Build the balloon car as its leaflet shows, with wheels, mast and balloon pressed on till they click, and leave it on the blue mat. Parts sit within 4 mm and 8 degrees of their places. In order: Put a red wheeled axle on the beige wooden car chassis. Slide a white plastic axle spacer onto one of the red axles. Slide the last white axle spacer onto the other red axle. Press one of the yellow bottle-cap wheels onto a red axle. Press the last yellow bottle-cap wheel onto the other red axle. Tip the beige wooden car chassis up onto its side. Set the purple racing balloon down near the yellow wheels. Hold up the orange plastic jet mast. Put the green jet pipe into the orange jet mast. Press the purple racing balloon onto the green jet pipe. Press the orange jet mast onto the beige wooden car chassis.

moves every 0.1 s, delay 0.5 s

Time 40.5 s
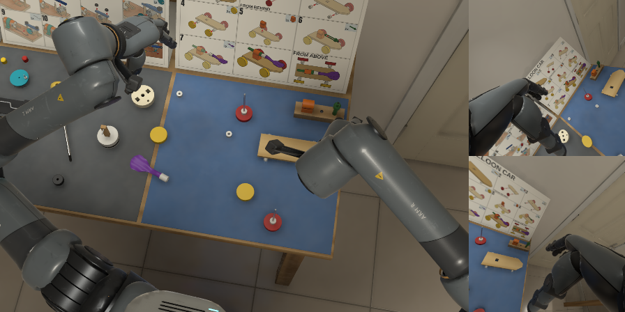C568 R544755352500600500553500585096t517487622i529606624m506607625r482607621e596724270 L460742391500600499447499415096t517513622i529394623m506393625r482393621e383748338

hold
B500500505
B500500519
L499500500 B500500538
R498500501 L497500500 B500500554
R496499501 B500500562
B500500565
B500500561
B500500552
B500500537
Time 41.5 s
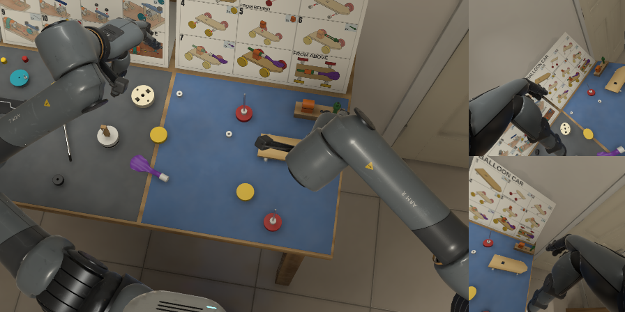C568 R537755356499600500546501589096t517487622i529606624m506607625r482607621e594724277 L450741389499600499453499412096t517513622i529394623m506393625r482393621e378748333

R502500500 B500500519
L502500500
R503501499
hold
hold
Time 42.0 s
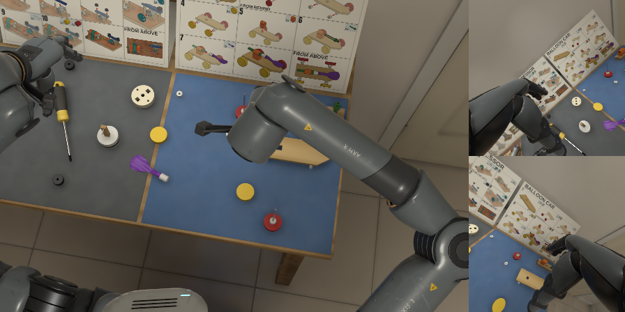C568 R510755367500600499526501597096t517487622i529606624m506607625r482607621e584724303 L418742380500600499474499403096t517513622i529394623m506393625r482393621e361749309

R499499500 L499500500
hold
hold
hold
Lm500502500
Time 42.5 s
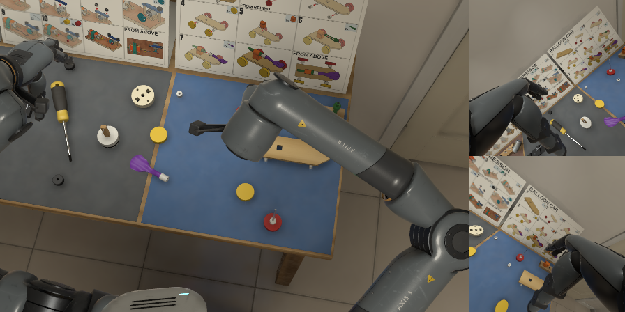C568 R508755367500600500524501597096t517487622i529606624m506607625r482607621e582724306 L416742379500600499476499403096t517513622i529394623m506393625r482393621e359749305

Lm500519499r501511501
Lm500544486r504542495
Li500501500m500555464r505563468
Lm500542457r504552450
Lm500519469r501524457
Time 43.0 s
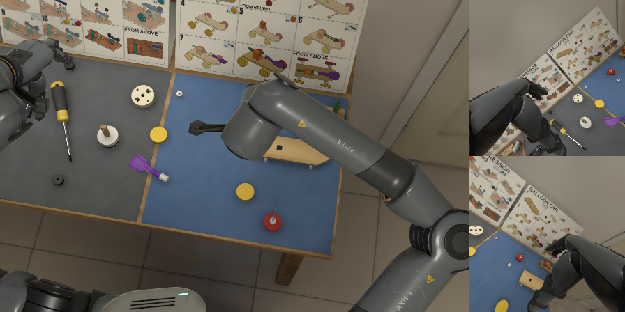C568 R508755367500600500524501597096t517487622i529606624m506607625r482607621e582724306 L416742379500600499476499403096t517513622i529394623m506393625r482393621e359749305

hold
Lm500501494r500501493
Li500501501m500500495r500500495
R503501500 L503500501t500494502i499511502r500499496
R507504500 L508501502500501500500t500489502i498517502
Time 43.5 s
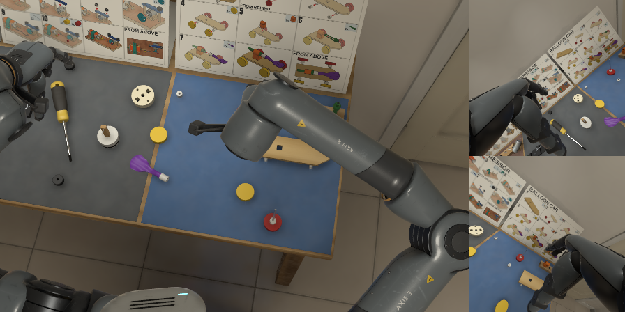C568 R508755367500600500524501597096t517487622i529606624m506607625r482607621e582724306 L416742379500600499476499403072t517513622i529395624m506454586r487459582e359749305

R515508501 L516503504499502499500t500488501i499514500
R524512502500499500500 L525504507499503499500t500488500i499509499
R533517503 L534505510498505498500t500490500i499509500
R540521503500498500500 L542506511498506497500t500488500i500505500
R545524503500497500500 L546507513498507496500t500495500i500505500e512479521
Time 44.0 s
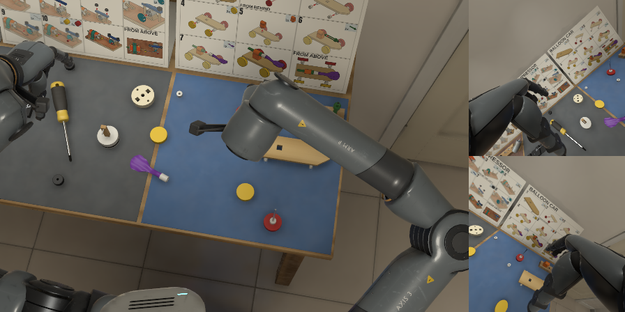C568 R509755367500600500524501597096t517487622i529606624m506607625r482607621e583724306 L417742379500600499476499403065t517510623i528402625m506456575r487460567e359748305

R547525503 L547507514497509496500t500497500i500503500e519502536
R547525503500498500500 L548508515496510495500t500498500
R547525504500497500500 L549509516496510495500
R545523503 L549508515497511495500t500497500
R541521503500498500500 L549507513497511495500t500499500i500504500
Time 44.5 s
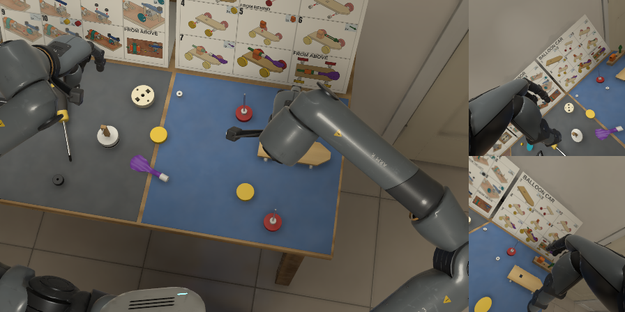C568 R525764369500600500522500598096t517487622i529606623m506607625r482607621e592729296 L434745384502600495468496405038t517491624i527418625m506456575r487460567e361736309

R535518502 L548508513496511495500t500491499i499511498m500500498r500500498
R528515502501499500500 L547509514496512495500t500499500i500502500m500500501r500500499
R520511502 L545513515496512494500i501496500m500500501
R514507501 L544518514496512494500m500500501r500500501
R508504500500500500500 L540525512496512495500
